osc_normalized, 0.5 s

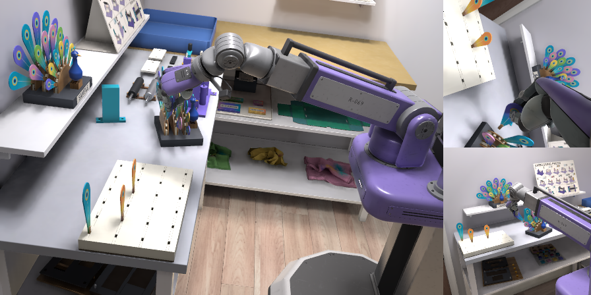R 687 105 150, 17 -48 -86, 94 35 -1, 0, tips 15 41 122, 24 54 121, 6 53 123, -8 29 65, -17 30 57. Base. Camera 535 1206 698, 1 -86 -51, -99 -7 11

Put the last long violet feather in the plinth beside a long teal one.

[-0.004, -0.148, -0.082, -0.024, 0.002, 0.012, 1.00, 0.000, 0.000, 0.000, 0.000, 0.000, 0.000, 0.000, 0.000, 0.000, 0.000, 0.000, 0.000, 0.000, 0.000, 0.000, 0.000, 0.000, 0.000]
